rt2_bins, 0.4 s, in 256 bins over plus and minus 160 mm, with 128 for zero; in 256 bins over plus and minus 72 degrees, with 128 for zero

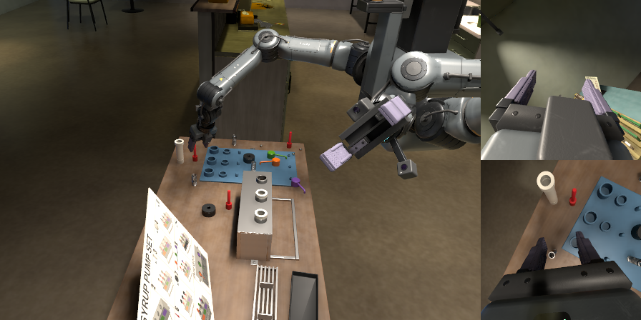R 604 -386 933, 19 -40 -90, -90 -43 0, 57. L 434 584 1490, 64 74 22, 55 -25 -79, 94. Base. Camera 671 1030 1748, -14 -84 -53, -99 15 3

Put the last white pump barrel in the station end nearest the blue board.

0 163 68 124 124 127 137 99 128 128 128 128 128 128 0 128 128 128
